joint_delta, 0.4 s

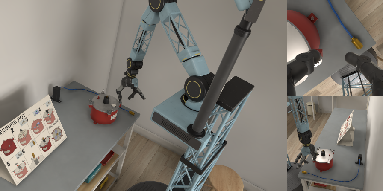R joints 11 51 -1 123 13 6 98, 563 -106 149, 1 1 -100, -55 -84 -1, 43, tips 0 -39 177, 30 123 159, 0 28 178, -30 124 157. Torso joints 756. Camera -314 1270 1355, 39 -72 -58, -77 -60 23

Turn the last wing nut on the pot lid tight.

R503500497508494500493483t500533490i500502498m500500500r500500500
